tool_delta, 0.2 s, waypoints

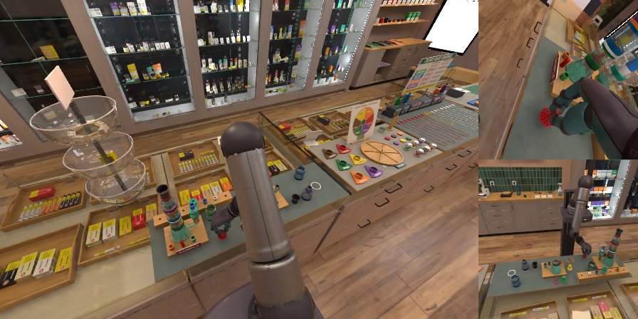R -75 801 418, 0 100 0, -99 0 -16, 4, tips 15 37 124, 24 55 126, 7 58 125, -10 40 61, -21 39 55. Base. Camera 866, 0 66 75, 100 0 0

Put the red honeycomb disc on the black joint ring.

R470459464500500503496t501508497i498494498m500496498r500501497l500500499 B500500500
